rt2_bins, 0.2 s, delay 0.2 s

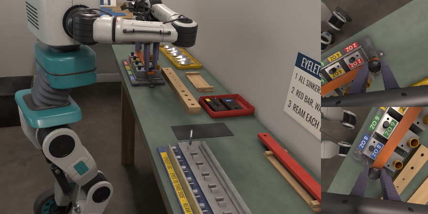R 387 -85 82, -1 0 -100, 100 8 -1, 31. L 485 202 82, 0 0 -100, 63 77 0, 31. Base. Camera -329 -1246 566, 50 74 -44, 84 -53 6

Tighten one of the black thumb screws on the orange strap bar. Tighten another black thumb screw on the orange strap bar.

0 128 128 128 128 128 128 164 128 128 128 128 128 128 163 128 128 128
